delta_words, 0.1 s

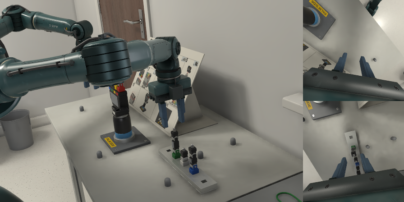R 19 427 955, 1 100 0, 91 -1 42, 42. L -270 414 1317, 0 100 0, -82 0 58, 40. Base. Camera 567, -4 36 93, 99 10 0

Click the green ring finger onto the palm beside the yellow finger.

R left 1 down 26 away 1 tipaway 0 close 10 L right 0
